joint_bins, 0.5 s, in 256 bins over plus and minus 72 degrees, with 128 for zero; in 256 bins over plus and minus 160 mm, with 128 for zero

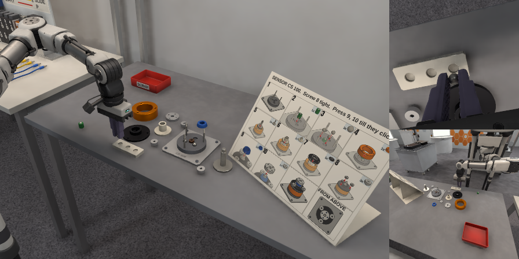R joints -32 99 91 132 -96 -83 -99, 540 -198 55, 0 0 -100, -1 100 0, 12. Torso joints 662. Base. Camera -76 -909 693, 69 46 -57, 55 -83 0

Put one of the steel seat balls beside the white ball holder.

129 125 134 128 134 130 127 20 128 128 128 128
